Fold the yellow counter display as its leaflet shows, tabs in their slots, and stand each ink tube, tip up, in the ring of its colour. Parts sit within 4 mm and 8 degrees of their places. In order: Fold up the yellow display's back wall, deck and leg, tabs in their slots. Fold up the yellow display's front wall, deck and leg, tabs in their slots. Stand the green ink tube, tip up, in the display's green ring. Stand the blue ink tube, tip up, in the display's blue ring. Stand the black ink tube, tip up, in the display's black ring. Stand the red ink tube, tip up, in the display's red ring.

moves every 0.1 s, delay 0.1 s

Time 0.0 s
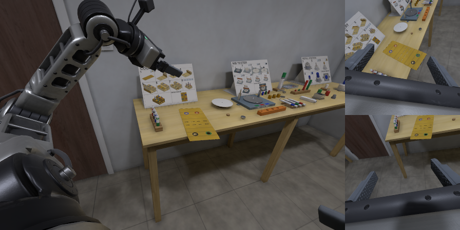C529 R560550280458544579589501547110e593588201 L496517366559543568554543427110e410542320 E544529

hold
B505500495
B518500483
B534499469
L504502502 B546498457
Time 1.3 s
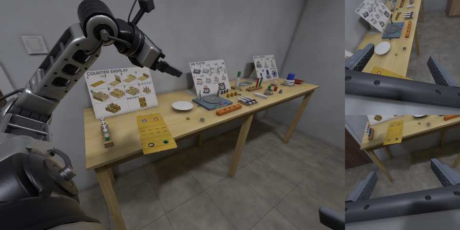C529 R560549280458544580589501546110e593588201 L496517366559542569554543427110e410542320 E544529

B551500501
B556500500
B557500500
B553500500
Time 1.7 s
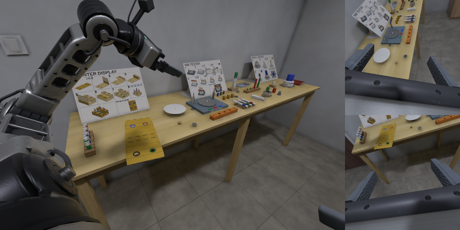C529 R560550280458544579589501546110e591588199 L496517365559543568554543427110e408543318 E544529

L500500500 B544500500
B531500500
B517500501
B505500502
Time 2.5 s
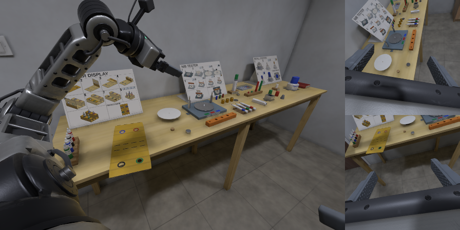C529 R560549280458544579589501547110e593588200 L496517366559543569554543427110e411542321 E544529

L499500500 B514501539
B516501547
B517501553
B519501559
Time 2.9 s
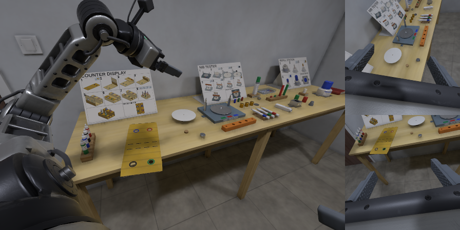C529 R560550280458544579589501547110e592588198 L496517366559543568554543427110e412543321 E544529

L499500500 B521501565
R499500501 B522501570
B523501573
B524502576
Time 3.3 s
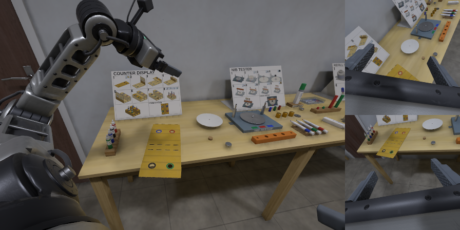C529 R559550280458544579588501547110e593588202 L495517366559542568554543427110e411543321 E544529

B525502579
B525502581
B525502581
B526502581
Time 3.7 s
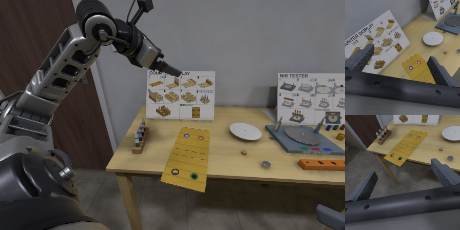C529 R559550280458544579588501547110e592588197 L495517366559542568554543427110e413543322 E544529

B526502580
B525502578
B523502575
B522501572
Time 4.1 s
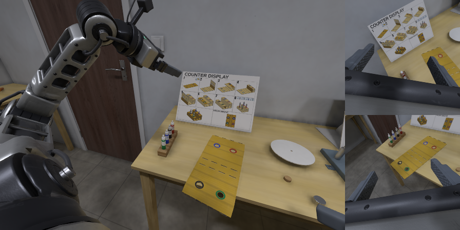C529 R559550280458544579588501547110e592588198 L495517366559543568554543427110e413543322 E544529

B521501567
B520501562
B518501557
B516501551
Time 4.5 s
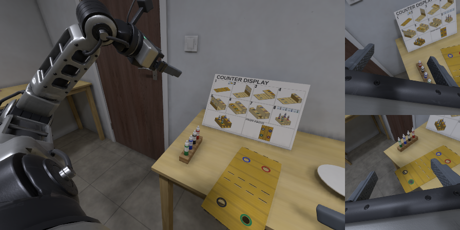C529 R559550280458544579588501547110e592588198 L495517365559543568554543427110e412543322 E544529

B514501543
R501500499 L501500500 B512500536
B509500529
B506500521
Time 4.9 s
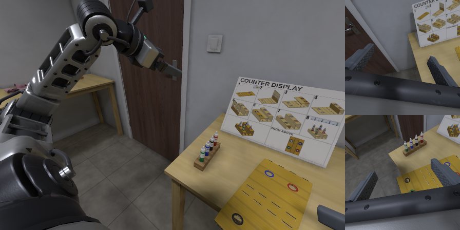C529 R559550280458544579588501547110e593588201 L496517366559543568554543427110e410543320 E544529

B504500512
L501500500
hold
hold
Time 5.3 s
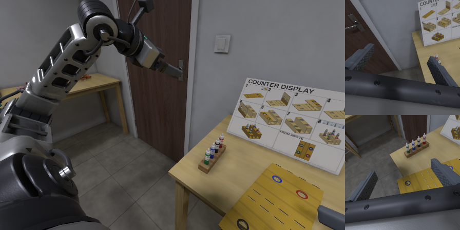C529 R559550280458544579589501547110e593588201 L496517366559543568554543427110e410543320 E544529

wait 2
E497501
E480507
E450518
E416531
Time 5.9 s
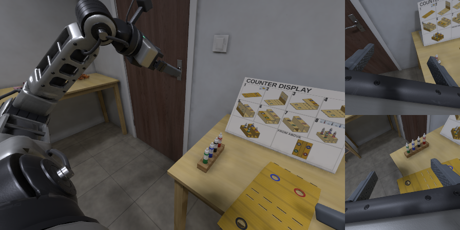C530 R557549283454544577586501550110e594587206 L490517365556543571557543430110e406542316 E541530

E390540
E379544
E386541
E410533
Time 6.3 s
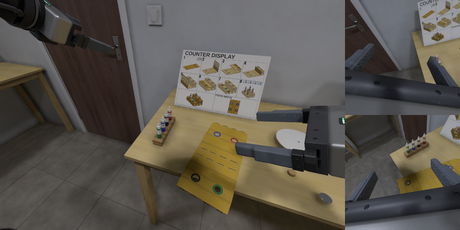C538 R530546302428544554560501580110e594584245 L436514352524543587579543457110e378539275 E518538

E445520
hold
hold
hold
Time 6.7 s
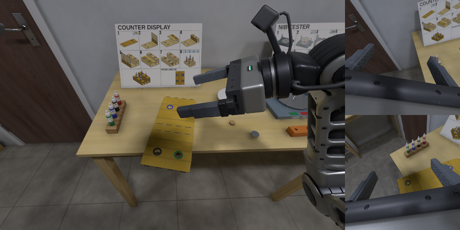C545 R506543309415544529533501594110e584581275 L401511328497543590589543483110e369536237 E501545

hold
hold
hold
R502516510500497498460 L509508501495504496460
R503534517499494495460 L519517502490509493460
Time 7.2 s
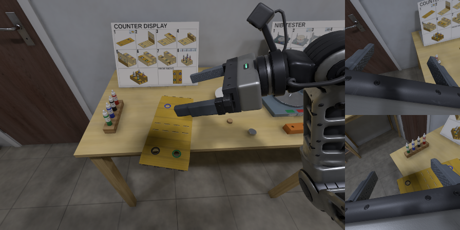C545 R505546311415545527530500595096e584582275 L401512328499545589590540481102e369535236 E500545

R504545508498493494460 L523520503489511492460
R505548493499493494484 L522519502489511492461
R506547482499494494500e510515467 L522518501489511492500
R505544476499494494500e509513467 L522519501489511492500
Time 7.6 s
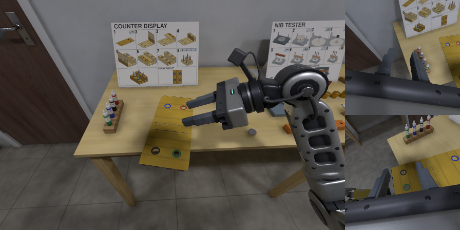C545 R507564311417552518521500598054e587586267 L410520329517557580589526463032e369530235 E500545

R501538473500495495500e508510467 L521519501489510492500
R497533474500496497500e506509469 L521518501489510492500
R493533484e501509474 L522517501489511492500
R491532495e496508481 L522517501489511491500
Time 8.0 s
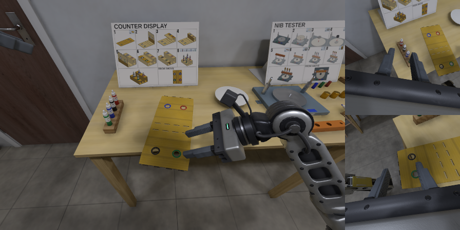C545 R506582300419557512515500599054e591592249 L421529329539567563583505444032e370516234 E500545

R494520500e496505490 L521517501489510491500
Re498501498 L521517500489510492500
L521517500489511492500
L520515500490510492500
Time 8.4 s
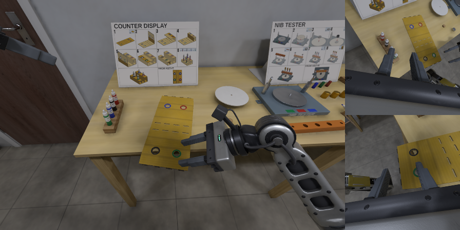C545 R505587300419557512515500599054e590593246 L430536329556571544572484432032e373507239 E500545

L512509500494506495500
R500500500
hold
hold
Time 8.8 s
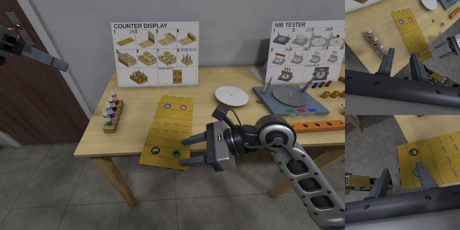C545 R505587300419557512515500599054e590593246 L433539330561570537568478430032e374505242 E500545

R493515503 L501517484
R488529505 L503534468
R487531503 L504537464
R490527503 L506534467499501500500e495585486
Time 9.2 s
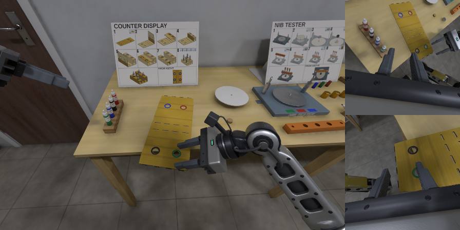C545 R501597301419557512515500599054e587595244 L434550319561570537568478430032e369525235 E500545

R494521502 L507533471e504575487
R497514501 L506532474498501499500e509555484
R499508500 L508526481496503497500e507529490
R500503500500501499484 L511520489494505496500
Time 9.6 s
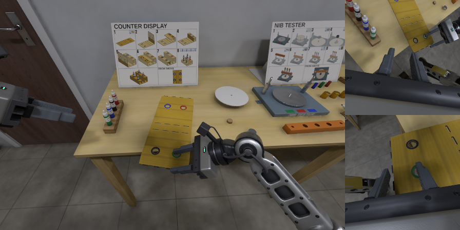C545 R499603302419557512515500599054e586596242 L437562308563569535566475429032e371548231 E500545

L513513497493507496500
L512507502493507496500
L510504505494506496500e495473516
R500499500501499500500 L507503506494504495500e499490515
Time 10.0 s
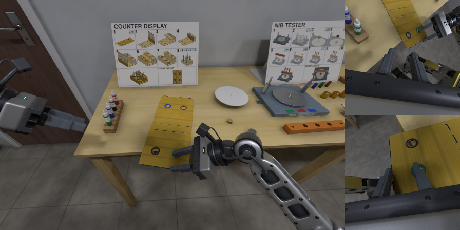C545 R499604302419558513515500599042e585596242 L443567308571568520556463426032e370541235 E500545

R500496500502499500500 L507501507495504496500e503504519
R500495499503499500500 L509501508495505496500e506514523
R501494500504499500500 L510500508495505496500e508523522
R501491500506498500500 L511500509494506495500
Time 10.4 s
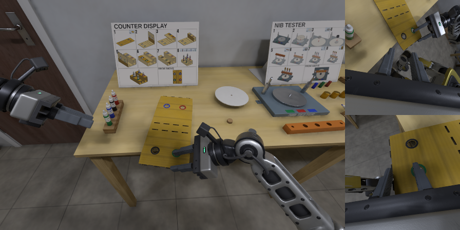C545 R499602302419557514514496599042e586596242 L446568311576565511549455426032e371544241 E500545

R501484500512497500500 L514499514491508494500
R506481501517496500500 L518497519489510492500
R517485505518495499500 L520496521488511492500
R527493508517495499500e522489488 L520495521488511492500e530512545
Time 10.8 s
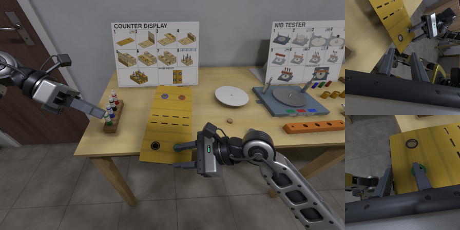C545 R503595303419554522508473596042e591594241 L454566319583555488531437429032e383559262 E500545

R535503509517495500500e525486479 L519495521488511491500e531506541
R535512506517496500500 L518496520489511491500
R528520500517496499500 L520499521490510492500
R519526493518495499500 L522504521492508494500
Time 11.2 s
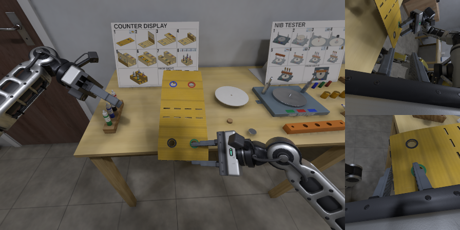C545 R515598305417549528502452588042e599589233 L461565327585541468512424436032e393561276 E500545

R513529489518495499500 L525512521494505496500
R509525490514497499500 L529520522497503498500
R504513494507498499500 L531526522
R501503498502499499500 L527524519
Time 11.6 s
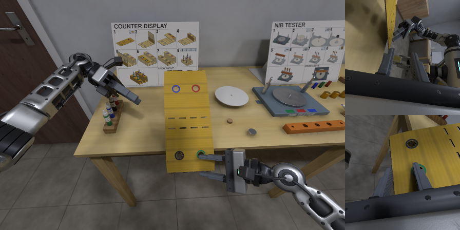C545 R521609301416542534496433575042e602585220 L475573338584533457503419442032e413561291 E500545

L514513510
L504504503
L500500501500499500500
hold
hold
